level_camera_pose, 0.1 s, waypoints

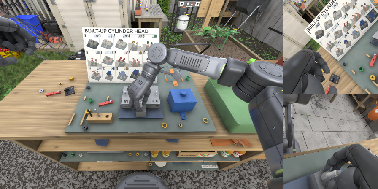R -4 404 308, 1 100 0, -75 1 -67, 14, tips 15 32 124, 24 61 126, 5 61 125, -10 40 62, -21 39 56. L -332 174 294, -1 100 -1, -26 -1 -97, 17, tips 17 -24 106, 17 -70 108, 6 -44 74, -10 -40 66, -22 -39 59. Base. Head 0 45. Camera 493, 0 73 68, 100 0 0
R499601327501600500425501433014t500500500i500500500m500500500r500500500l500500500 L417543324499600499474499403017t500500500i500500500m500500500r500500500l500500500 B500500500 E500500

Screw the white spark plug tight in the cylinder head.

R499601327500600500404500474001t502518494i498489496m500491496r500500499l500500498 L417543324500600500475500403018 E503500
